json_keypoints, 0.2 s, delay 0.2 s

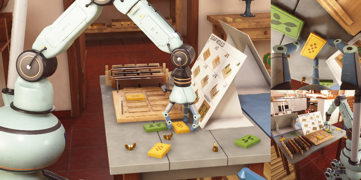R 412 -299 18, 1 0 -100, 99 -14 1, 76, tips 0 -47 146, 40 23 146, -40 23 146. Base. Camera -252 -1576 622, 34 89 -31, 93 -36 -3
{"arm": {"points": [410.9, -299.2, 138.4, 364.2, -292.2, 18.0, 459.5, -305.8, 18.7], "thumb": [0.0, -46.8, 146.4], "index": [39.7, 23.1, 146.3], "middle": [-39.6, 22.9, 146.2]}, "base": [0.0, 0.0, 0.000]}

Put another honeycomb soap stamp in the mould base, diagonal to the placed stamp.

{"arm": {"points": [410.8, -299.1, 137.2, 371.7, -293.2, 16.9, 451.9, -304.7, 17.5], "thumb": [0.0, -38.0, 146.4], "index": [33.5, 19.8, 146.3], "middle": [-33.4, 19.7, 146.2]}}
